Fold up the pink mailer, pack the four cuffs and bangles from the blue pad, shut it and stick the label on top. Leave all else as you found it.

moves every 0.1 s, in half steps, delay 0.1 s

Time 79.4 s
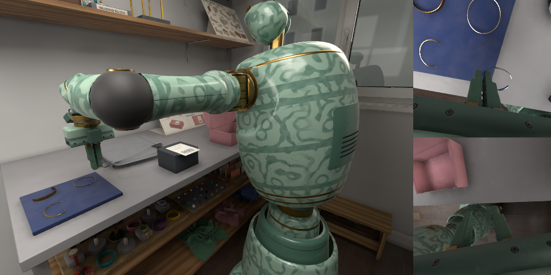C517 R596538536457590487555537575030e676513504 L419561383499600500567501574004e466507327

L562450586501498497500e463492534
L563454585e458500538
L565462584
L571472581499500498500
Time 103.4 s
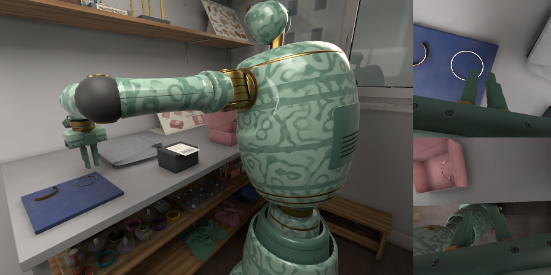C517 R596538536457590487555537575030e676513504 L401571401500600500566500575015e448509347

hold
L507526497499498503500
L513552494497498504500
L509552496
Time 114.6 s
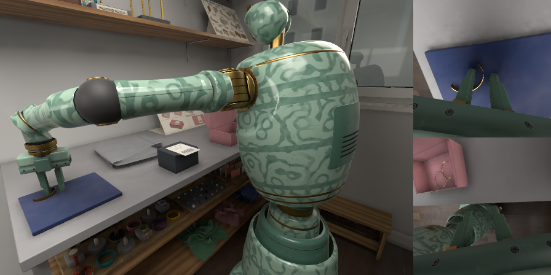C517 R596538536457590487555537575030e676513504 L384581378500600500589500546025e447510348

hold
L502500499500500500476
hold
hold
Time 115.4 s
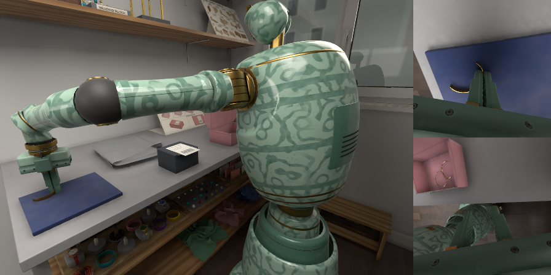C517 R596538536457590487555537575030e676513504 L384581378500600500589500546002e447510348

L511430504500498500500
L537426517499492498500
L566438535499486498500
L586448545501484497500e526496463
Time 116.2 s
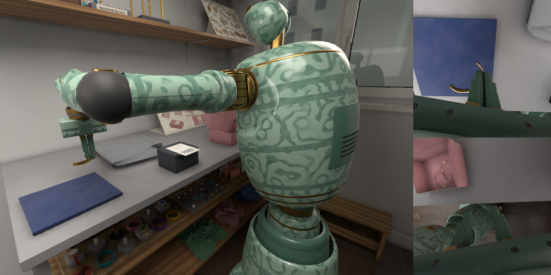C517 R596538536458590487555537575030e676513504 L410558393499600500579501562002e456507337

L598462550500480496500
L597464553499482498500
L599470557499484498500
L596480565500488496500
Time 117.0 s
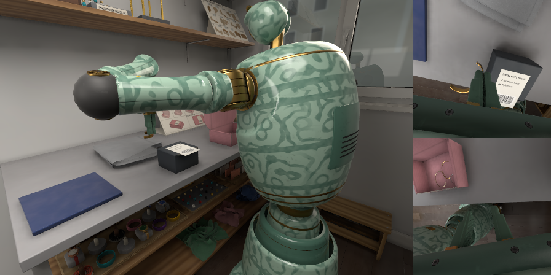C517 R596538536458590487555537575030e676513504 L448549419500600499565501576002e447507348

L584502582500500500500e453510618
L584502582
L586502581
L585502579
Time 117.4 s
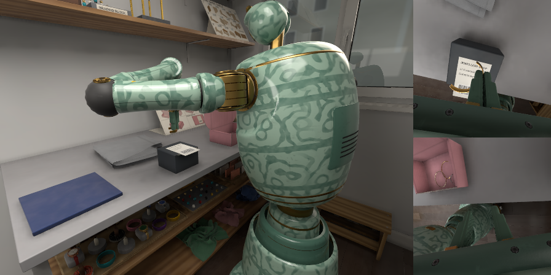C517 R596538536458590487555537575030e676513504 L469550439499600499565501576002e436511374

L586502581
L585502583e515498637
L584504582e529500633
L584508582e538502624
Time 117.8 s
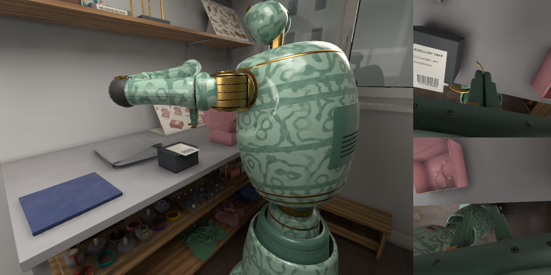C517 R596538536458590487555537575030e676513504 L487550458500600499565501576002e436509405

L581510585e551504620
L576512588502500499500e557510608
L574516589e564514600
L573518591e570518590
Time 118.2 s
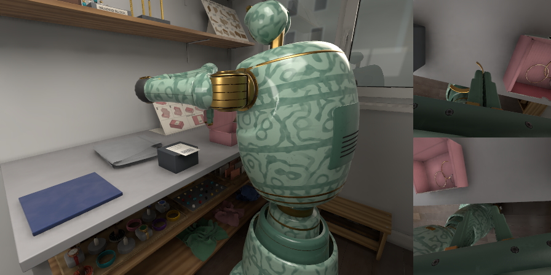C517 R596538536458590487555537575030e676513504 L504553477500600499565501576002e446510431

L573520591e576520583
L572522589e578522573
L568528585e580528564
L555548567e567544543
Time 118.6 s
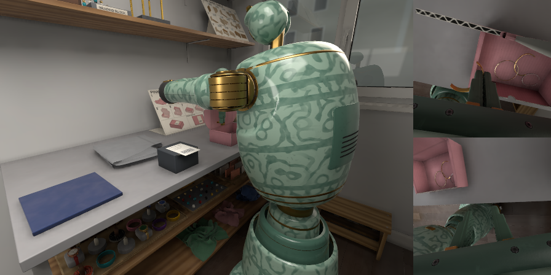C517 R596538536458590487555537575030e676513504 L520558497500600499565501576002e463513450

L537568544e549560523
L518582523e529570504
L505584506e514568491
L500570500e507556488
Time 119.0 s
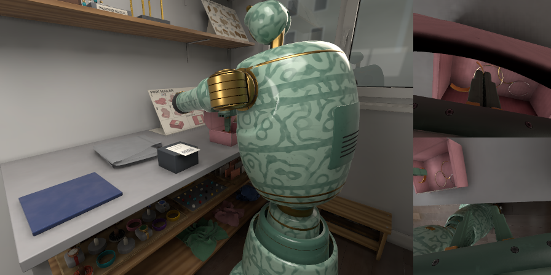C517 R596538536458590487555537575030e676513504 L526574505500600499565501576002e474525456

L500552500
L500528500
hold
hold
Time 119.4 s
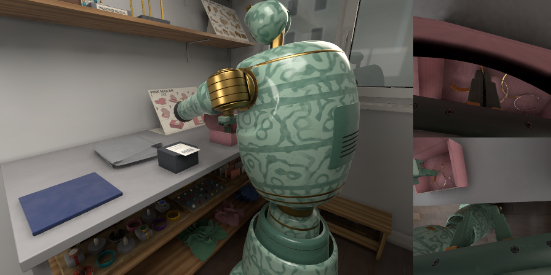C517 R596538536457590487555537575030e676513504 L526582505500600500565500576002e476534454

hold
hold
L501504497500500500520
hold
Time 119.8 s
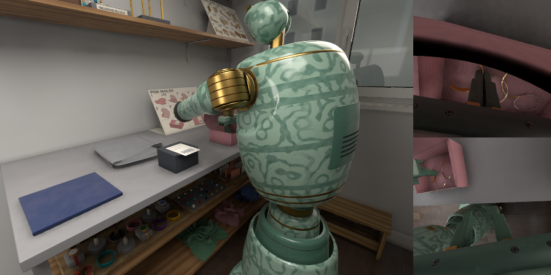C517 R596538536457590487555537575030e676513504 L526582505500600500565500576002e476534454

hold
L500500500
L500494500
L500462500
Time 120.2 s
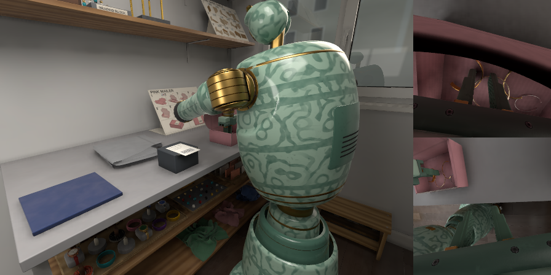C517 R596538536457590487555537575030e676513504 L526583505500600500565500576022e476534454

L499426498
L498410496e490434512
L496412491501500502500e488436508
L481428469503500505500e469442491
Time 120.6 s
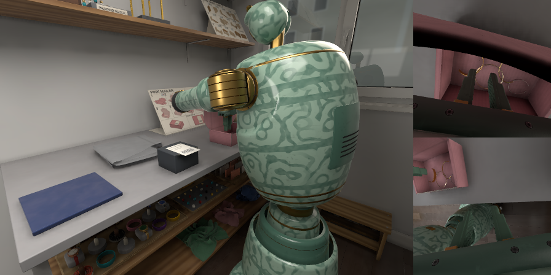C517 R596538536457590487555537575030e676513504 L526569505500600500565500576022e474524456

L462446445505500506500
L451462431506500508500
L447474423507500510500e439466452
L445480420508500512500e441472447
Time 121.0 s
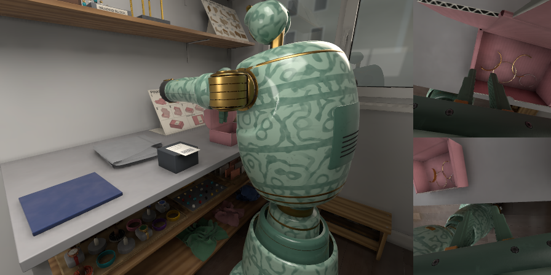C517 R596538536457589487555537575030e676513504 L518556492494600506565499576022e464512451

L444482421506500513500e443458441
L444480421505500511500e448446434
L449480427507500510500
L468490453
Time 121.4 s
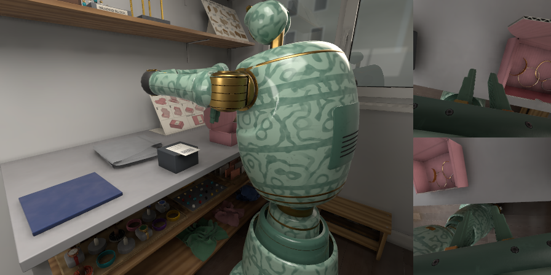C517 R596538536457589487555537575030e676513504 L506551475486598513566499575022e451504437

L489498483
hold
hold
hold
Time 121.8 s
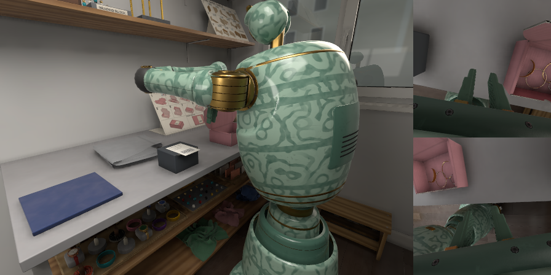C517 R596538536457590487555537575030e676513504 L503551472485598514566500575022e447501431

B498497502
B495492504
B492486506
B489480509
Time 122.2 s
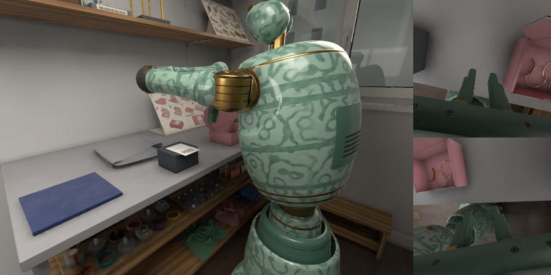C517 R597538537458590486555537575030e677513505 L505551471485598513565500576022e449501431

B486475512
B483471513
B481467515
B480464517
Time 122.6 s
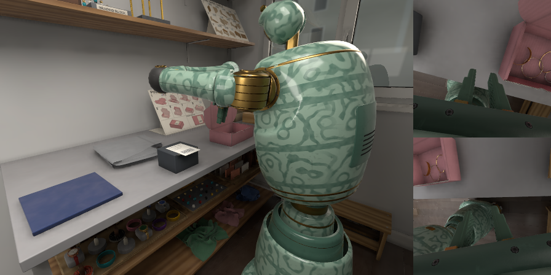C517 R606538539458590485552537577030e686513510 L516551470484598513562500578022e461501428

B478461518
B477460519
B477459519
B477459519
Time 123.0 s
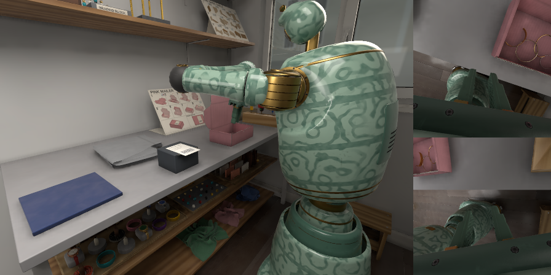C517 R618538543459590483547537580030e699513519 L533551469483598512558500582022e479501424

B477460519
B478461518
B480464516
B482468515
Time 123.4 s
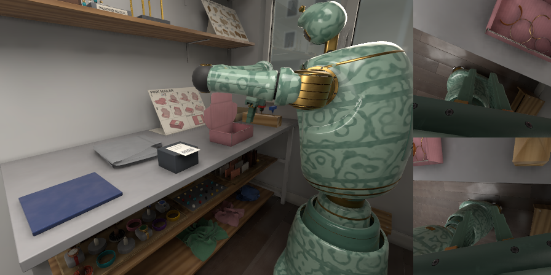C517 R630538548460590480543537582030e713513529 L549551470483598511553500585022e498501421

B484472513
B487477511
B490482508
B493488505
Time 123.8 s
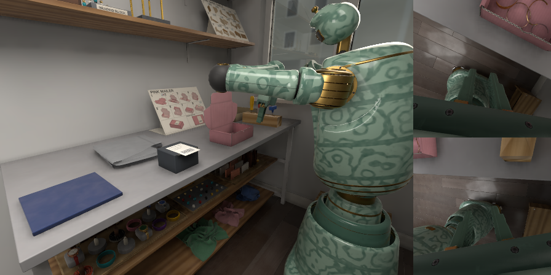C517 R638538552461589479539537584030e722513536 L560551470482598510550500587022e512501420

B496494503
hold
hold
hold
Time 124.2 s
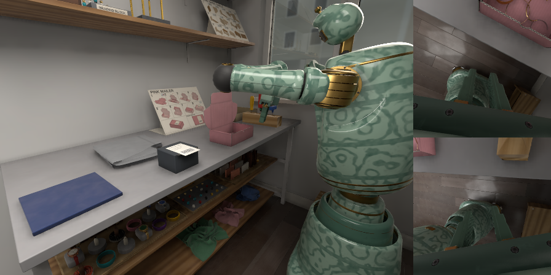C517 R639538553461590478539537584030e725513538 L562551470482598510549500587022e516501420

hold
hold
hold
hold
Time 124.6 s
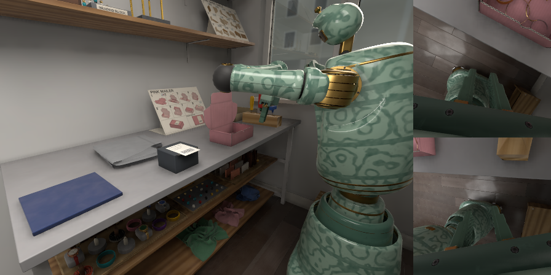C517 R640538553461590478539537584030e724513538 L562551470482598510549500587022e516501420

R453486490508488498510 L469506510502504504513
R405472477519476498500 L438514523505510506500
R384468472522470496500 L425520528505512506500
R387466473521470497500 L429518528506510508500e490554469
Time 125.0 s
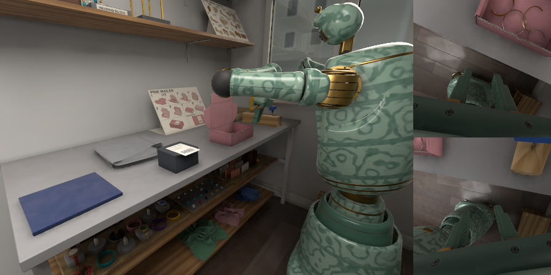C517 R626534550465592482529529591040e716508545 L553553474480597513553500585035e514505417

R390464475521472497500 L433516528508510507500
R389466474521472498500 L431516527508512507500
R387466473521470498500e377444526 L426518527506512508500
R386466475521470498500 L429518528507510510500
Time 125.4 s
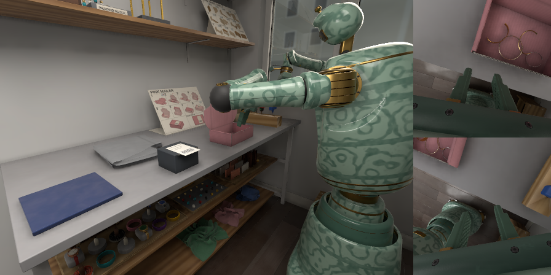C517 R601527543471595490508513599040e690495558 L537557480476595519560499580035e512516410

R388466476521472498500 L431516527507510510500
R388466476521472498500 L434514525506510508500
R387466477521468497500 L460510515504506505500
R386470480522466496500 L487502504504502503500
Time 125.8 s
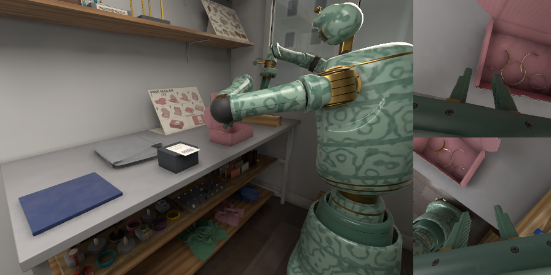C517 R576520538475597499485497599040e662484558 L522561485472593523566501576035e513524407

R388476485522462496500
R389480492522458496500
R389482496524456495500
R387484497526454494500
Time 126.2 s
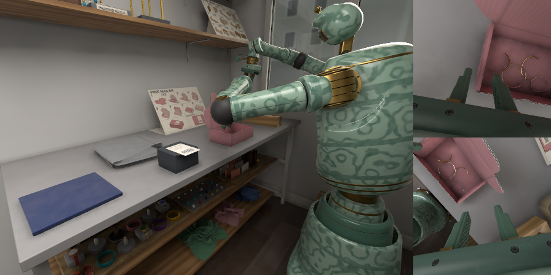C517 R551515534479597508456484588040e635480549 L522561485472593525566500575035e513525406

R390484498526454494500
R397486499523456493500
R436490500516472497500
R478496500
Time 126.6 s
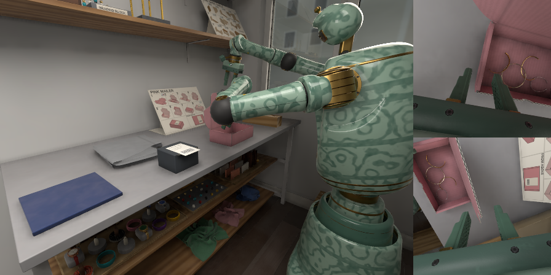C517 R528513533481597516429475565040e610482529 L522561485472593525566500575035e513526406

hold
hold
hold
hold
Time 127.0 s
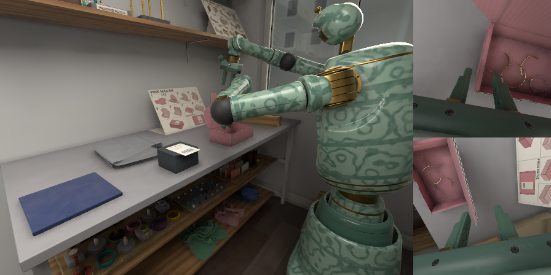C517 R527512534479596518428473564040e608483526 L522561485472593525566500575035e513526406

R502498499
R504498498
hold
hold
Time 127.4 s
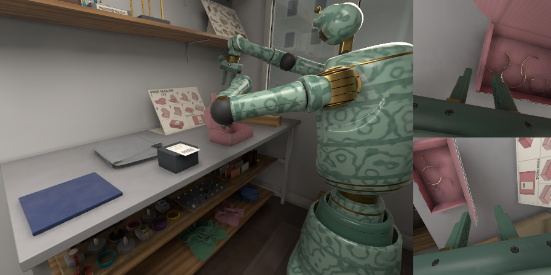C517 R527512533479596518428472564040e608483526 L522561485472593525566500575035e513526406

R505512493504500503500 L502528499e505528497
R510528488505500506500 L500556500
R507540492 L500564500
R504542498 L500560500500502500500
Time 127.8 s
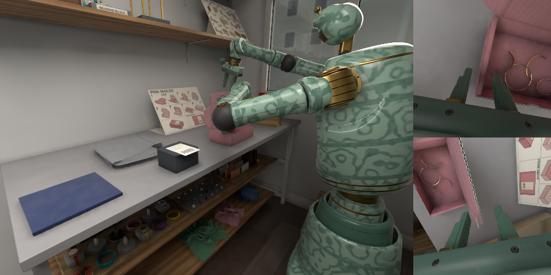C517 R529517532477595521429469563040e610484530 L522569485472593524566500575035e514531405

R500544500 L499536498
R500542500
R502526499500500500500 L502500499
R502506499
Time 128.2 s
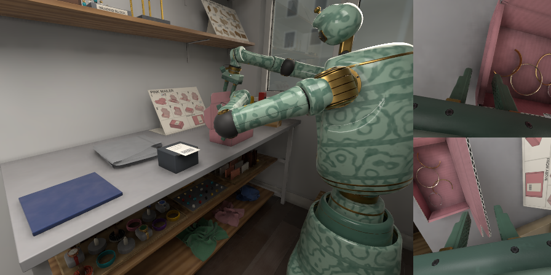C517 R528526532477595521429469563040e611489534 L521576485472593525567500575035e516536404

hold
hold
R502498499500500500460 L502498499500500500465
hold
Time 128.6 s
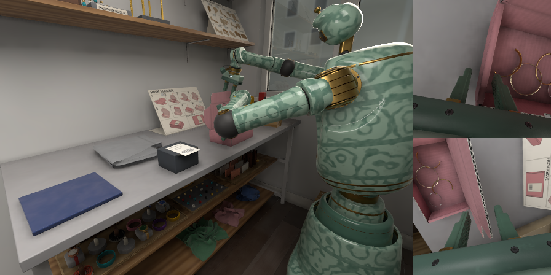C517 R528526532477595521429469563040e611490534 L522576485472593525567500575030e516536404

hold
R500500500
R501500502504500503500
R505502497518500518500e526494525
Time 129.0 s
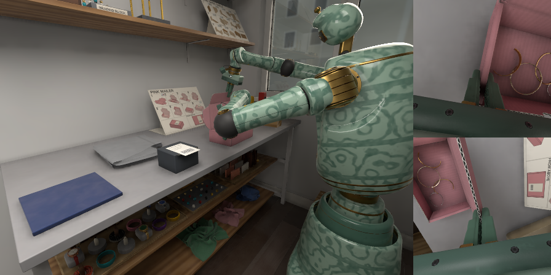C517 R528527532477595520429470563002e611490534 L522576485472593525566500575009e516536404

R507506497532500533500
R503508501536500538500
R493510508536500538500
R486512513539500539500
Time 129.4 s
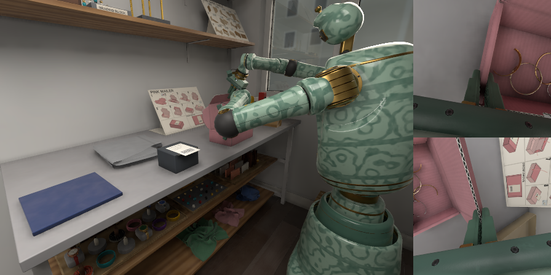C517 R529528532455580539440441554002e618490541 L522576485472593524566500575009e516536404

R485514514539500539500
R484516517536500538500
R482518518535500536500
R480520519538500537500
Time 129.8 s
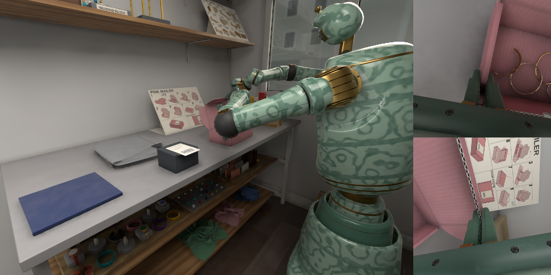C517 R525531535435550557464413534002e621496545 L521576485472593524566500575009e516536404

R480522519538500537500e487548495
R481524520538500537500e482550491
R479526521538500537500e480558485
R477530522538500537500e476564478
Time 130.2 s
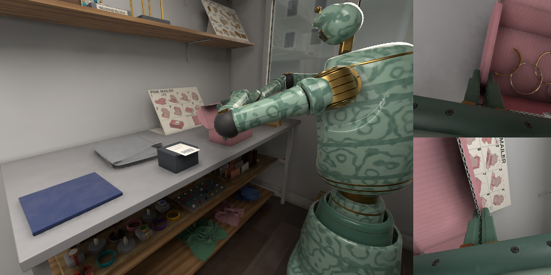C517 R521536539426511566492401508002e618507544 L521576485472593524566500575009e516536404

R482526518534500533500
R505500497514500511500
R532472474494500487500
R545464460487500482500e522470523
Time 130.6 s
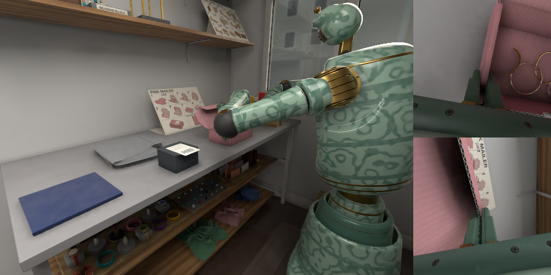C517 R519539540426490566508401494002e615517541 L521576485472593524566500575009e516536404

R548468457488500484500e519480517
R550476456489500486500e518494514
R552486452489500487500e513506509 L500500500500502500500
R553496450490500489500e510520506
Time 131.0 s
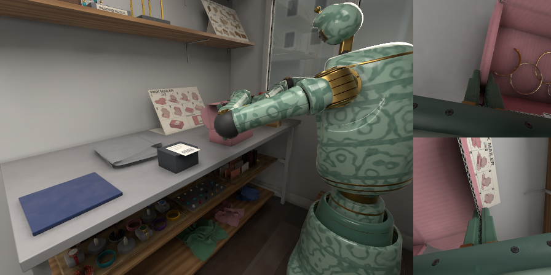C517 R531533530426506567495400504002e620513545 L522576485472593525566500575009e516536404

R550504451493500490500e502526499
R532506469495498494500e502518499
hold
R500502496
